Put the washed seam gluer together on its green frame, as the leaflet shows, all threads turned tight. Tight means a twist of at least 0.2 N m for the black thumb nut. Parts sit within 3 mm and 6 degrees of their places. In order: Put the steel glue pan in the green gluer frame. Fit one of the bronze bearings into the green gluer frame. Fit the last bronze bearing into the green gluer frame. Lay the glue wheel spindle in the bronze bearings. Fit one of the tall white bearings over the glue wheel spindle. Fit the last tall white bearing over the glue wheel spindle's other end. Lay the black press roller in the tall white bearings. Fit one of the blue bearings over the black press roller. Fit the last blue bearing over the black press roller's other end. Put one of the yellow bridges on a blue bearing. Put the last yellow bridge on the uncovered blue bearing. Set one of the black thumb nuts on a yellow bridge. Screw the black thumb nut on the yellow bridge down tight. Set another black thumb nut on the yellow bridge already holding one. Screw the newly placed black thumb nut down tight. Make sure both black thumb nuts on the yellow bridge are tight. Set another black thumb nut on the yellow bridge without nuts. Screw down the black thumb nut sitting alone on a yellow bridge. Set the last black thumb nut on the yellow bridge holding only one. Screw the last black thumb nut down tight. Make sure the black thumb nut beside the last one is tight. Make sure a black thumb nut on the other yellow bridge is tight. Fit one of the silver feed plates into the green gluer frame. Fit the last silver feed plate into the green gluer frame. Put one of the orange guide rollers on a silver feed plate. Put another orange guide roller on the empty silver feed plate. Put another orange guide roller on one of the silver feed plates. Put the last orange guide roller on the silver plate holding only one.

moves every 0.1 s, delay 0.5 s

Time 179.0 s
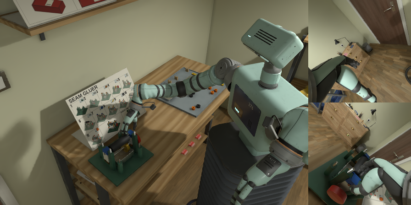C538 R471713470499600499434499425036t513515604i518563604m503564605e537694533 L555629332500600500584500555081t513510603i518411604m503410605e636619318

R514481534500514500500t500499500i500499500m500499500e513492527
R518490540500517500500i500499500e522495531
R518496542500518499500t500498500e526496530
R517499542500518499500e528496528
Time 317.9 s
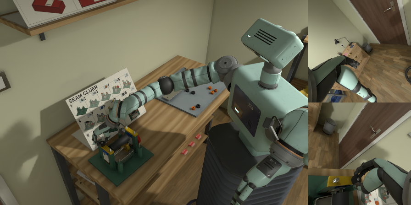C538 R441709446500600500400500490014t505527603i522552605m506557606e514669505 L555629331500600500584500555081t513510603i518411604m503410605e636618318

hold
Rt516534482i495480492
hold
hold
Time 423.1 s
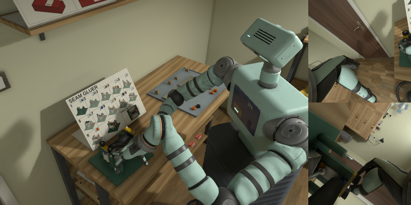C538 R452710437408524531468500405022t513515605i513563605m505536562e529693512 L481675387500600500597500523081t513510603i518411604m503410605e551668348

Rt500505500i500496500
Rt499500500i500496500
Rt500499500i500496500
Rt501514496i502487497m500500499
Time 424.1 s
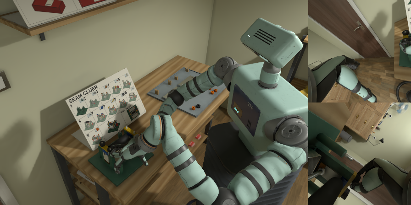C538 R452710437408524531468500405011t513523605i513555605m505536562e529693512 L481675386500600500597500523081t513510603i518411604m503410605e551668348

R501498498500513500500
R499498499500513500500
R498499500501513500500t506537480m500500498
R499499500501513500500
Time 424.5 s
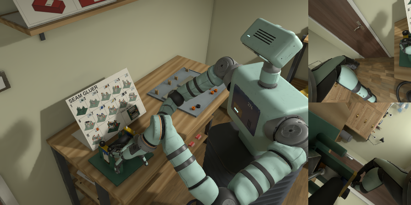C538 R452711437410524536463499407009t512524604i514555605m505537558e530694508 L481675387500600500597500523081t513510603i518411604m503410605e551668348

R498498501500513500500
R498498501500513500500i505469483m500501499
R498499501500513500500
R499499503500508500500
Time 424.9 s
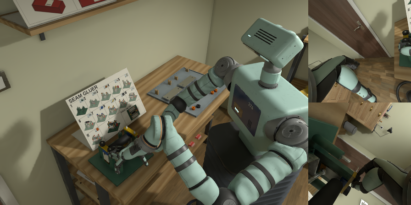C538 R452710436419524553446499416009t512524604i514554604m505537555e532697498 L481675386500600500597500523081t513510603i518411604m503410605e551668348

R497499505500503500500t505532484i504474487
hold
hold
R500499502
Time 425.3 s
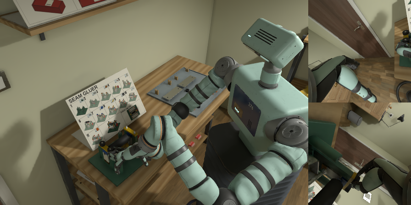C538 R452710435428524565433500426009t512523604i514553604m505537554e533697489 L481675386500600500597500523081t513510603i518411604m503410605e551668348

hold
hold
hold
R501498501
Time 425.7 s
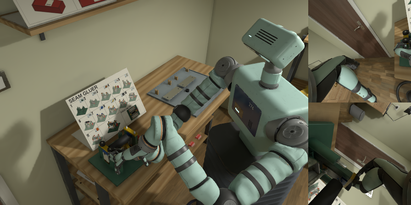C538 R453710435433524570427500431006t514527604i514552604m505538553e534697485 L481675386500600500597500523081t513510603i518411604m503410605e551668348

hold
Rt504528487
Rt501521490i503479490
R498499504t500516493i502484493m500500501
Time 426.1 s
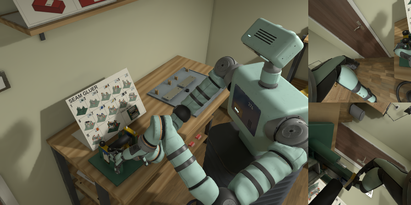C538 R453710435433524571427500431005t514527603i514553604m505538553e534697484 L481675386500600500597500523081t513510603i518411604m503410605e551668348

Rt499511496i501489496m500500502
Rt499507498i500493498
Rt499504499i500496499m500499502
Rt499495501i500504501m500499504
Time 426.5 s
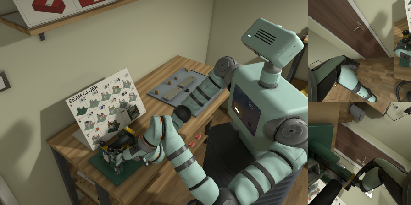C538 R454710434433524571427500431001t515531603i514550604m505538553e534697484 L481675386500600500597500523081t513510603i518411604m503410605e551668348

Rt498488501i499510501m500500504
Rt498487501i499512501m500500503
Rt498488501i499510501m500500502
Rt500494501i500504501m500500502
Rt500499500m500500503
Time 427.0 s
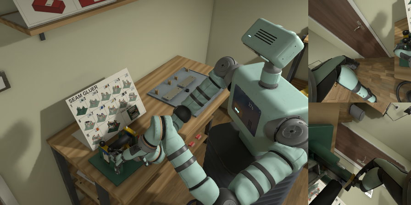C538 R454710434434524571427500431001t514530603i514550604m506536556e534697484 L481675386500600500597500523081t513510603i518411604m503410605e551668348

Ri500499500
hold
hold
hold
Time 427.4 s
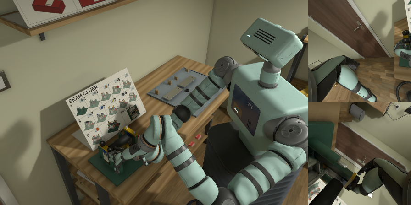C538 R453710435434524571427500432021t512516604i513563605m506537560e534697484 L480675387500600500597500523081t513510603i518411604m503410605e551668348

R501498501 L501499501
Re498503499 L501503501e499497495
R501497501e497508500 L501508501e499496490
R501497500e495513500 L501511500e498499489
Re495515500 L500513500e497501489
Re494518500 L501515500500500499500e497503489
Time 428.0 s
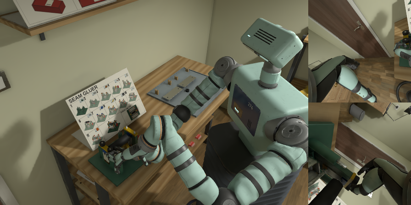C538 R453710435433524571427500431020t513517604i513562605m506536562e534697484 L481675386500600500597500523081t513510603i518411604m503410605e551668348

R501497501e494518499 L501514501e497503490
R501498501e494517499 L501513501e497502491
R501498501e495513498 L502510501e498499491
Re496510499 L502507501e499496492
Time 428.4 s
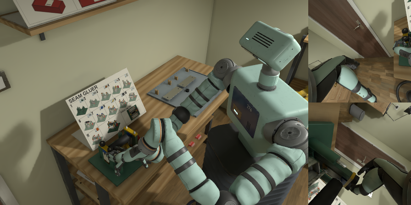C538 R453710435433525570427500431020t513517604i513562605m506536562e533703485 L481680386500600500597500523081t513510603i518411604m503410605e551668343

R501498501 L502502501500500501500e500491494
L502498501e501491496
hold
hold
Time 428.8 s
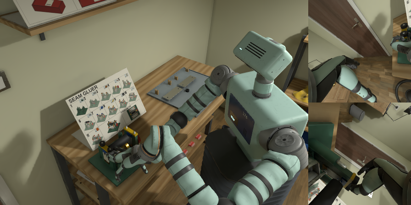C538 R453710435433525570427500431020t513517604i513562605m506536562e531710485 L480687386501600500597499523081t513510603i518411604m503410605e550668339

hold
hold
Lm500501500
Li499500500m500510501
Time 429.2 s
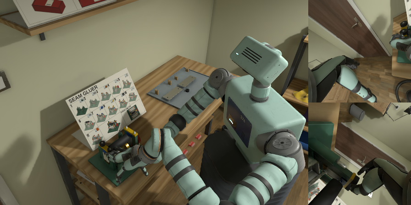C538 R453710435433524571427500431020t513517604i513562605m506536562e530712485 L481689386500600500597500523081t513510603i518411604m503410605e550665337

Li497500500m500537490
Li496500500m501549469
Li496500500m502536462
Lm501516471
hold
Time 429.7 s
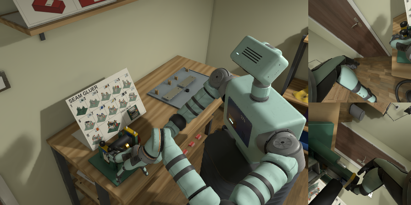C538 R453710435433524571427500431020t513517604i513562605m506536562e530712485 L481689386500600500597500523081t513510603i518411604m503413606e550665336

Lm500502494
Lm500500496
R500499503500498500500t500499501i500501500 L500497504t500495501i500505501
R497499506500495500500 L496494509t500490501i500511501
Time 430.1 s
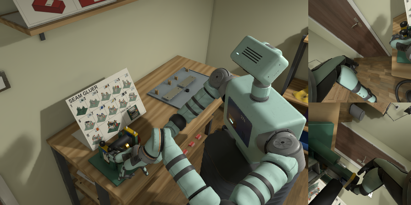C538 R453710435433524571427500431020t513517604i513562605m506536562e530712485 L481689386500600500597500523061t513510603i513412604m505462569e550665336

R497500507500492500500t500499500 L492489516500501500500t500487501i500512501
R499500505500491500500 L487484525t500487500i500508499
R501499503500491500500 L483482532500501500500t500488500i500508499
R501498502500491500500 L480481538500502500500t500488500i500510500
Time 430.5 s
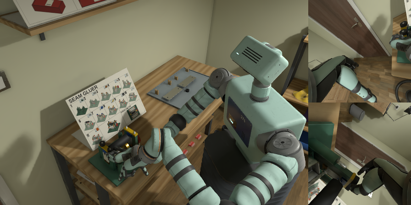C538 R453710435433524570428500431020t513517604i513562605m506536562e530712485 L481689386500600500597500523060t513510603i513413604m505463563e550665336

R501498502500491500500 L477483542500502501500t500497500i500502500
R502498502500491500500 L476489545500502501500t501486498i501513498m500500498
R502499502500491500500 L475496546500502501500t500499500i500504500m501500500
R501499502500491501500 L475503546500502501500t500497500i500503500
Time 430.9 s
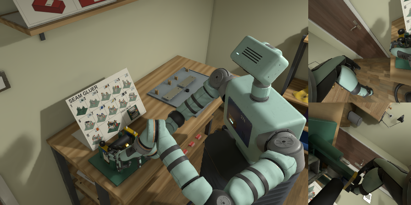C538 R451711436424524561438500422021t512516604i513563605m506537562e529712493 L474683397501600500598499522036t513494605i513428605m505463562e543660346

R501499502500491500500 L477509543500502501500t500492499i500509499m500501500
R502498501500491500500 L480515537500502502500t499500500i499500500m500500501
R502498501500491500500 L484519529t500501500i500498500
R502498500500491500500 L489521521500501501500
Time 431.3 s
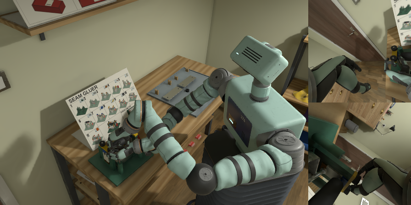C538 R452711437416524549449500414021t512516604i513563605m506537562e528711501 L463678416501600500598499519019t513483604i513439605m505463561e534655367

R502498500500493500500 L493523513
R501498500 L496524507501501501500
L499525503
L501526501
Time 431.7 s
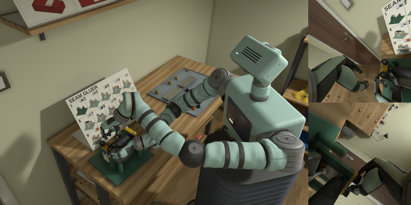C538 R451711437411524539460500408021t512516604i513563605m506537562e527710507 L454684431501600500599499517016t513481604i513441605m505463562e532655384

L501523499500500501500
L502517499
L502510500
hold
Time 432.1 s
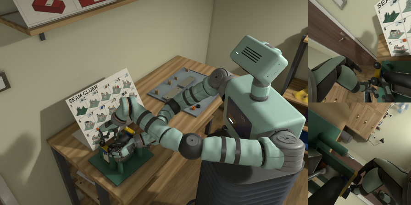C538 R452711437408524532467500405021t512516604i513563605m506537562e526708512 L451696437501600500599499516020t513483604i513438605m506463563e533659395

L502499499
hold
hold
hold
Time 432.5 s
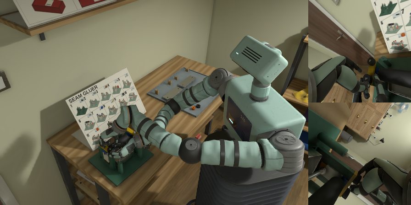C538 R451711437408524532467500405021t512516604i513563605m506537562e526708512 L450705437500600500599500516020t513483604i513438605m506463563e533664395

hold
R502498498 L503498498
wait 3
L502499499
L502501499
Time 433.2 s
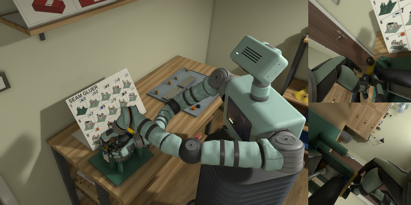C538 R452711437408524532467500406021t512516604i513563605m506537562e526708512 L451705437500600500599500516020t513483604i513438605m506463563e533664394

L502503499
L502503499
L502503499
L502503499
L503503499
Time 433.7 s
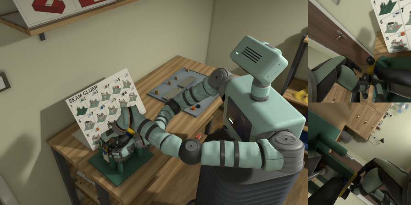C538 R452711437408524532467500406021t512516604i513563605m506537562e526708512 L451706437500600500599500516020t513483604i513438605m506463563e533664394

L503502499
L502501499
L502500499
hold
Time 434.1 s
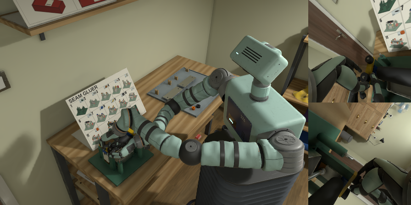C538 R452711437408524532467500406021t512516604i513563605m506537562e526708512 L451708437500600500599500516020t513483604i513438605m506463563e533665394

hold
Lt500501500i500499500
hold
R501498499t500502500i500497500 Lt500498500i500501500
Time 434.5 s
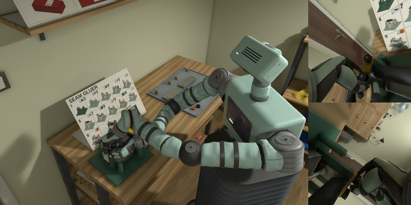C538 R452711437408524532467500406021t512516604i513563605m506537562e526708512 L451709437500600500599500516020t513483604i513438605m506463563e533666394

Rt500505500i500494500 Lt500496500i500504500
Lt500496500
Rt500504500i500494500 Lt500496500i500504500
Rt500504500i500494500 Lt500497500i500504500
Rt500504500i500496500 Lt500497500i500504500
Rt501505499i501493498 Lt500501500i499500500
Rt502520494i504479492m500500498 Lt501488497i502512497m500500498
Rt504532486i507467483m500500497 Lt502474490i504526489m500500497
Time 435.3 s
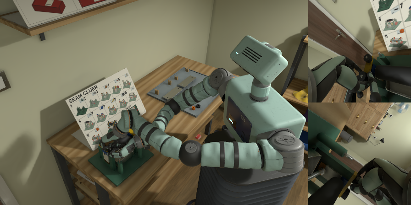C538 R452711437408524532467500406015t512519604i513558606m506537562e526708512 L451709437500600500599500516016t513480604i513440605m506463563e533666394

Rt505536482i507464479 Lt504464482i506535481
Rt505537481i507464479m500500497 L502498499m500500497
R502498499500505500500 L502498500500505500500t504465482
R501498498500510500500m500500497 L502498499500510500500t503465482m500500497
R501498498500512500500 L502498499500513500500i506534481
R502498497500513500500 L502498499500513500500
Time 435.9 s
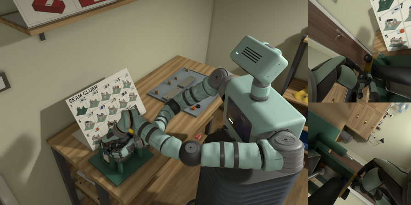C538 R451711437408524532467500405010t513523604i513554605m506537560e526708512 L451709437500600500599500516010t514476604i515445605m506463560e533666394

R502498497500513501500m500500498e502504474 L502498500501513500500m500500497
R502498497500513501500 L502498500501513500500
R502498497500514500500 L502498499500513500500
R502498496500514500500m500501498 L502498499500513500500t499468485i506531484m500500498
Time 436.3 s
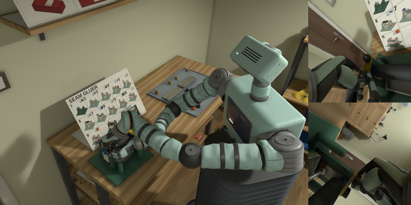C538 R451711437413524542457500410009t513524604i513554605m506537556e527710506 L451709437500600499600500503009t516476604i513445605m506463557e533667391

R502498496500513500500 L502498499500513500500t500465482i507534481m500499498
R503498496500513500500 L502498498500512500500
R503498496500509500500 L502498498500508501500t499465482
hold
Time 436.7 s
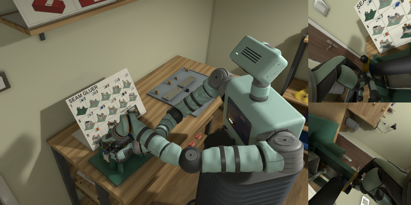C538 R451711437422524558440500420009t512524604i513554605m506537555e528712495 L451709437500600500599500484009t517476604i513445605m506463554e533668388

hold
R503498497501506500500 L502498499501504500500
R503498496501510500500 L502498498501509500500
R503498496500512500500 L502498498500511500500
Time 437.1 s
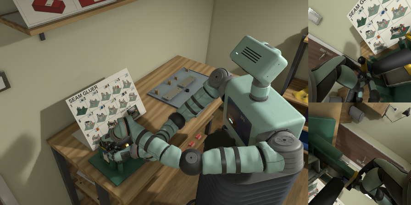C538 R451711437433524570428500431009t512523604i513554605m506538553e530712486 L451709437500600500595500468009t517476604i513445605m506462552e533669386

R502498496500512500500 L502498498500511500500
R502498496500512500500 L502498498500510500500t497465482
R502498496500511500500 L502498498500510500500
R502498496500507500500
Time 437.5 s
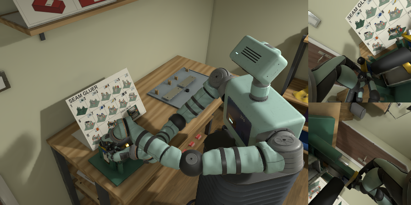C538 R451711437436524573425500434009t512523604i513554605m506538553e530711484 L451709437500600500593500463010t517476604i513446605m506462552e533669386

L502498498500502500500
R503498497
hold
R501498500500500500500
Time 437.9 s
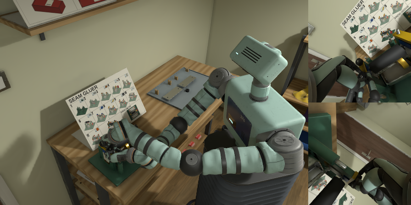C538 R451711437450524583414500449010t512523604i513554605m506538553e531708474 L451709437500600500585500447010t517476604i513446605m506462552e533669387

hold
hold
hold
Rt505533485i506469484 Lt498470486i506530485
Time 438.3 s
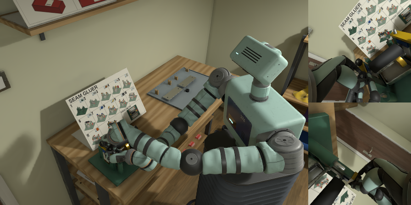C538 R451711436452524584413499451010t512523604i513554605m506538553e531707472 L451709437500600500584500446010t515476604i513445605m506462552e533669387

R502498498t502515496i502486496 Lt498486496i503514496
R503498498500501500500t500499500i500501500 Lt500501500i500499500
Rt500499500 Lt500501500
Rt500499500i500501500 Lt500501500i500499500
Rt500498500i500501500 Lt499501500i500499500
Rt500496500i500503500 Lt499504500i500496500
Rt500494500i500507500m500499504 Lt498507500i500494500m500501504
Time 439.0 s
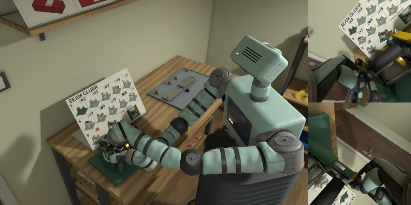C538 R451711436452524584413499450011t512522604i513554605m506538553e531708472 L451709437500600500584500446010t515476604i513445605m506462552e533669387

Rt501496500m500500505 Lt498505500m500501505
R501499500i500503500m500500505 Li500498500m500500505
Rm499500505 Li500501500m500500505
R502498501500494500500m499499504 L502498500500494500500t499500500i500501500m500500505
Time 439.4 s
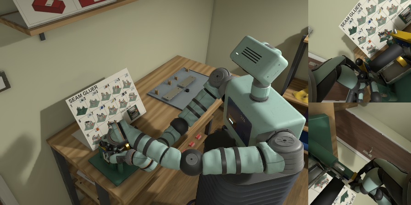C538 R451710436452524585413499451015t512520605i512557606m506538553e531707472 L451709437500600500584500446014t516479604i513442605m506462552e533669387

R503498501500486500500t500501500m500499503 L502498501500486500500
R503498503500482500500m500500502 L502498501500482501500
R503498503500481500500 L502498501500481501500
R503499503500481500500 L502499500500481500500
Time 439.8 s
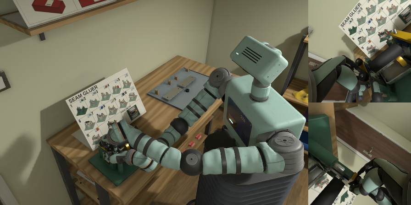C538 R451711436452524585413500451022t513515605i512563606m505537559e531707472 L451709437500600500584500446022t514484604i513437605m506463558e533669387

R503499503500481500500 L502498500500481500500
R502498502500481500500 L502498500500481500500
R502498502500481500500e491492537 L502498500500481500500
R502498503500481500500 L502499500500481500500
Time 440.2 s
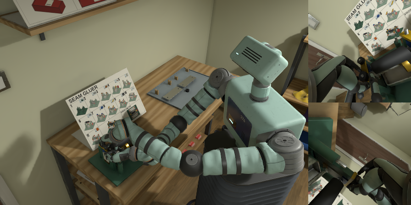C538 R451710436433524570428500431021t513516605i512563606m505536562e531712485 L451709437500600500595500468021t513484604i513437605m506463562e533669386

R502498503500482500500 L502498499500482500500
R502498502500488500500 L502498499500488500500
L502498499500495500500
hold
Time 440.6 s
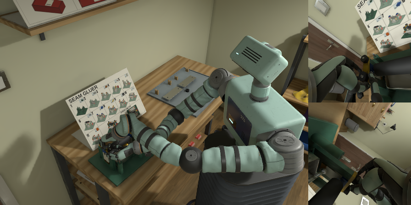C538 R452710436415524548451500413021t513516605i512563606m505537562e528712501 L451709437500600500600500497021t513484604i513437605m506463562e533668390

Rt500502500i500497500 Lt500499500i500501500
Rt500505500i500494500 Lt500496500i500504500
Rt500505500i500494500 Li500504500
Rt500505500i500494500 Lt500496500i500504500
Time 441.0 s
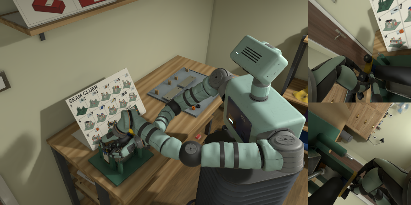C538 R452711437408524532467500405021t513516605i512563606m505537562e526709512 L451709437500600500599500516021t513484604i513437605m506463562e534667394

Rt500504500i500494500 Lt499496500i500504500
Rt500503499i501495499 Li500504500
Rt501518494i503480493m500500498 Lt500499500i500502500
Rt503531486i506469484m500500497 Lt501489497i502511497
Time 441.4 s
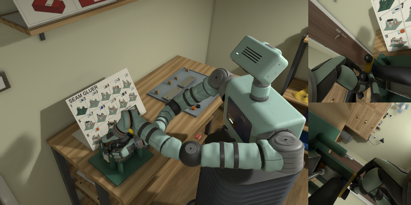C538 R452710437408524532467500405015t513520605i513558606m505537562e526709511 L451709437500600500599500516017t513481604i513440605m506463562e534667395

Rt504537481i507464479 Lt503475491i504524490m500500497
Rt504536482m500500497 Lt505464482i507535481
Ri508464479
R502498498500504500500m500500497 L503498499500504500500t506464482m500500497
R502498498500509500500t505536481 L502498499500510500500
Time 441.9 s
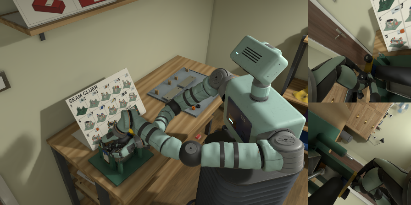C538 R452711437408524532467500406010t513523604i513555605m505537561e526709511 L451709437500600500599500516013t513478604i513444605m506463562e534667395

R502498497500512500500 L502498498500512500500t505469486i506530486m500500497
R501499497500513501500m500500498 L502498499500512501500t503475491i504523491
R501499497500513501500 L502498499500513501500t501484495i503517495m500500498
R501498498500513500500i507465480m500500498 L502498500500513500500t500482494i503518494m500500498
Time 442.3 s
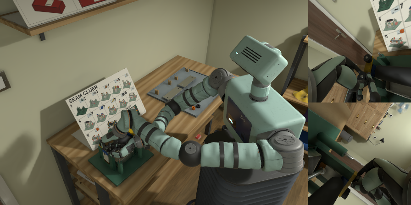C538 R451711437409524534465500406009t512524604i513554605m505537558e527709510 L451709437500600500599500513010t512476604i513445605m506463559e534667394

R500498498500513500500 L502499500500513499500t499479492i502523491m500500498
R500498498501513500500i507466481m500500498 L502499500500513500500t500474490i504526488m500500498
R500499499501513500500 L502498500500512500500t500472488i506529486m500499498
R501499499500513500500 L502498500501512500500t499468485i506532483
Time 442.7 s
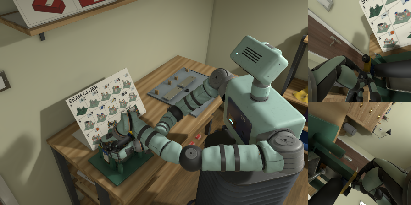C538 R451711436417524550448500415010t512523604i513554605m505537555e529713500 L451709437500600500600500494010t515476604i514445605m506463556e533669389

R501498499500510500500 L502498501501509500500t499466482i507535480
hold
R502498500
hold
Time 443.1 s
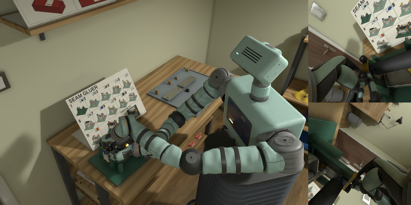C538 R451711436426524563435500424010t512522604i513553605m505537554e530713491 L451709437500600500597500477010t517476604i512445605m506463553e533669388

hold
R502498499500505500500e497495491 L502498501500504500500
R502498499500509500500 L502498501500508500500
R501498499500511500500 L502498500500510500500t498466483
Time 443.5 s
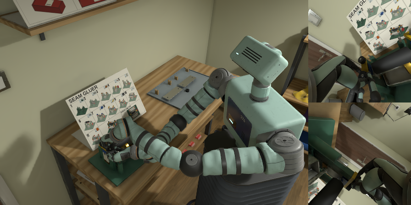C538 R451711436433524570428500431010t512522604i513553604m505537553e531713485 L451709437500600500595500467010t517476604i513445605m506462552e533670386

R500498499500512500500 L503498501500511500500
R501499499500512500500t507538481i507467482m500501499 L503499501500511500500
R501498500500512500500 L503498501500510500500t496466483
R501498501500509499500t508539480 L503498501500507500500
hold
